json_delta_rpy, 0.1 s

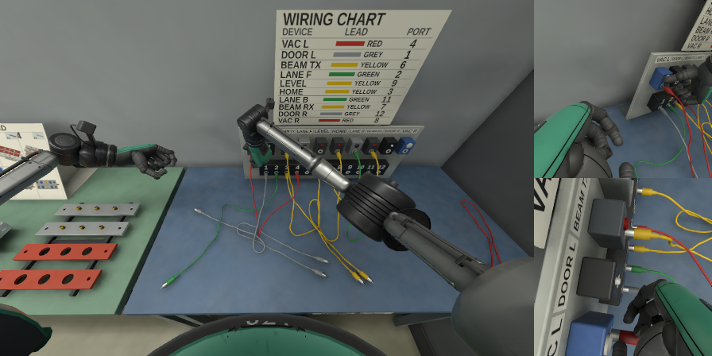R 613 55 178, 53 52 -67, -14 -72 -68, 12, tips 17 28 106, 17 66 108, 6 44 74, -10 41 66, -21 39 59. L 481 289 224, -22 -73 -65, -97 24 5, 11, tips 18 -28 106, 17 -65 108, 6 -43 74, -10 -40 66, -21 -39 60. Base. Head 0 45. Camera 89 0 596, 70 0 -72, 0 -100 0

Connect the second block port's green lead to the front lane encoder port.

{"right": {"position": {"x": -1.9, "y": -3.1, "z": 3.9}, "grip": 0.13}}
